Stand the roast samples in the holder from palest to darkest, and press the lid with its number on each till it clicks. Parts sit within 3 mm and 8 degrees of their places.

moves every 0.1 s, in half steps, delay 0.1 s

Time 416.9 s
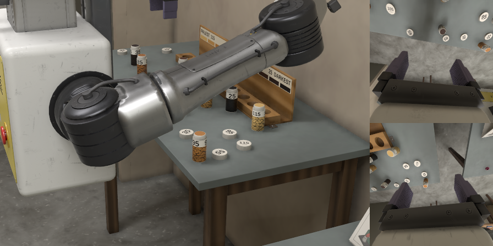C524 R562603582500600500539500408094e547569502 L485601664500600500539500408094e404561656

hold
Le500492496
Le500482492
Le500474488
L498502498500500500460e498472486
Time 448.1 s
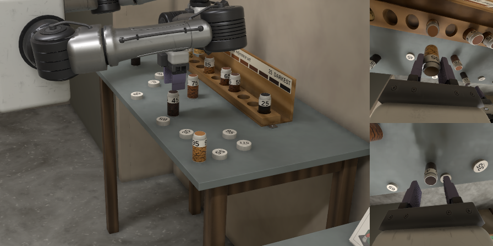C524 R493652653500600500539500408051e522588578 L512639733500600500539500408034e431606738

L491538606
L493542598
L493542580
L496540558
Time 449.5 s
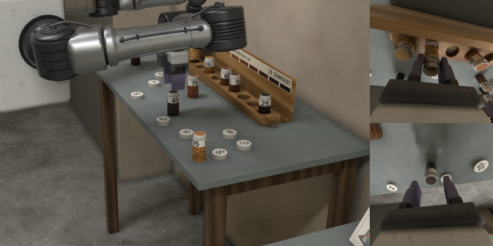C524 R493652653500600500539500408051e522588578 L510653761500600500539500408034e431610738

R496534500 L500522498
R496546500 L500534500
R500544502 L500534500
R502534500 L500528500
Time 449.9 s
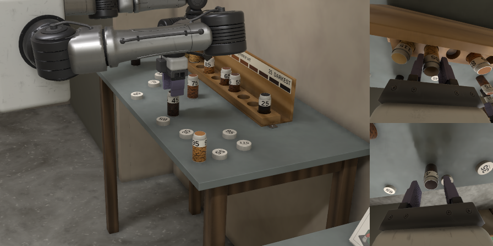C524 R492659653500600500539500408051e523593579 L510658761500600500539500408034e432613737

R500518500500500500479 L500516500500500500517
R500508500 L500508500
L502504500
R500502500
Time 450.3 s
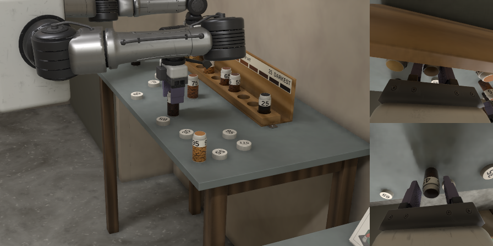C524 R493663653500600500539500408051e523595580 L510661761500600500539500408036e432614737

hold
hold
R500498500 L498498500
R502488500 L500488500
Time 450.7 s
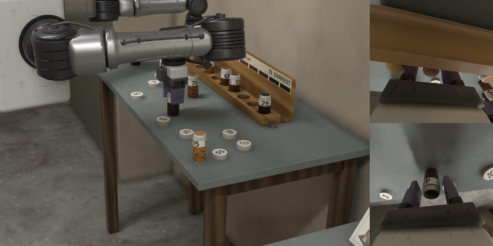C524 R492663653500600500539500408047e523595580 L510661761500600500539500408051e432614737

R506474502 L498474500
R520464508 L492456500e484476514
R536460514500500500493 L480446504502500498500e470470528
R556462522 L460452508e448478538
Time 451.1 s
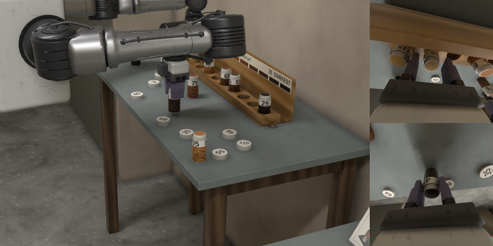C524 R495657654500600500539500408034e523592579 L509655761500600500539500408051e429610740

R572470529 L440466509500500498500e430496543
R582480531 L420480511500500496500e408502551
R588488533 L408490515502500494500
R590492535500500498500 L398498517
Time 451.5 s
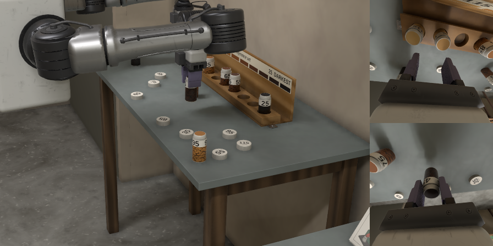C524 R510652660499600500539500408034e522591581 L496648763503600502539500408051e411609750

R590496537 L398502515500500496500
R592502537e490504538 L398506515500500496500
R592504535 L398506515502500494500
R588504533 L402510515502500496500
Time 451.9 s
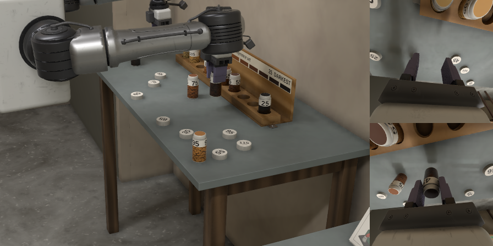C524 R529651667499600500539500408034e520592588 L474649766506600503539500408051e387610756

R580506531 L412510513500500496500
R564506525 L430510511500500496500
R548506520 L446510508
R528506512 L468510504e468488500
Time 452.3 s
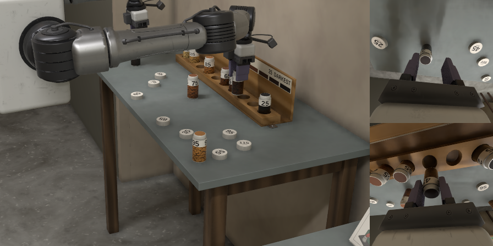C524 R544652673500600500539500408034e517596597 L457651768510599504539500408051e371609756

R514504506 L486508502500500500500e486490500
R506502502 L496502502e496494500
Le500500500
hold
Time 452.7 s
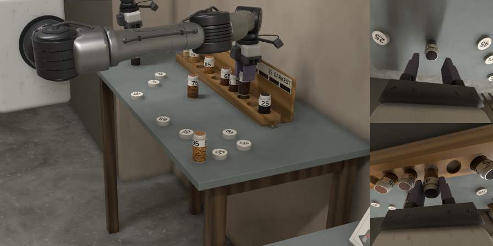C524 R547653674500600500539500408034e516596599 L454652768510599504539500408051e369608756

hold
hold
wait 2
R500510500 L500516500
R500524500 L502534500
